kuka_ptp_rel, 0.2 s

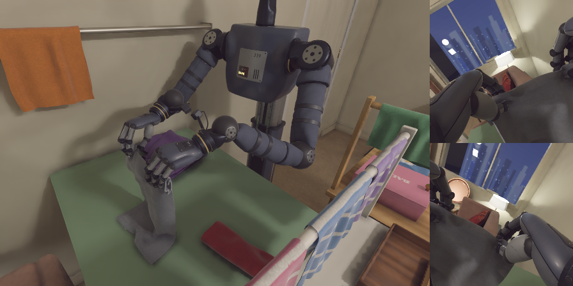R joints 35 17 -44 106 -10 -69 60, 636 -55 1054, 51 17 -84, 86 -13 50, 3, tips 16 42 122, 21 60 125, 4 61 125, -13 56 122, -28 58 110. L joints 30 16 -25 101 17 -53 25, 659 83 1054, 44 -31 -84, -86 13 -50, 7, tips 17 -40 123, 21 -62 126, 4 -62 126, -13 -56 122, -28 -58 110. Torso joints 789. Base. Camera 905 490 1441, -65 -55 -53, -66 75 3

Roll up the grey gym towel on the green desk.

R: PTP_REL {A1 -3.16, A2 -0.02, A3 -0.29, A4 2.24, A5 1.20, A6 -3.02, A7 0.20}
R: GRIP(0.0)
L: PTP_REL {A1 -3.39, A2 1.19, A3 -0.19, A4 2.97, A5 0.22, A6 -3.44, A7 0.93}
L: GRIP(0.0)
